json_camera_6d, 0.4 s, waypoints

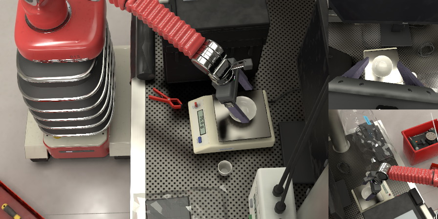R 257 -20 1721, 49 46 74, -16 88 -44, 106. Camera 1696, -4 -45 -89
{"arm": {"position": [0.257, -0.020, 1.721], "rotation": [0.859, -0.097, -0.503, -0.157, 0.885, -0.438], "gripper": 0.106}}

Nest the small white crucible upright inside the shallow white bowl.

{"arm": {"position": [0.189, 0.112, 1.670], "rotation": [0.751, -0.117, -0.650, -0.233, 0.874, -0.426], "gripper": 0.066}}
